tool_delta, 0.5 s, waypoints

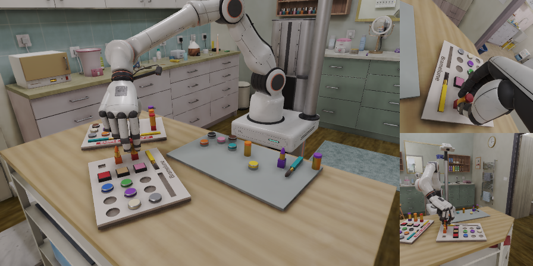R -217 356 734, -1 100 -3, 11 -3 -99, 9, tips 21 51 176, 33 80 177, 8 83 177, -15 61 80, -31 60 72. Base. Camera 421, -1 40 91, 100 3 0

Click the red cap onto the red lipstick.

R500499505501501500491t504534486i498486495m500484493r500500499l501500500 B500500500
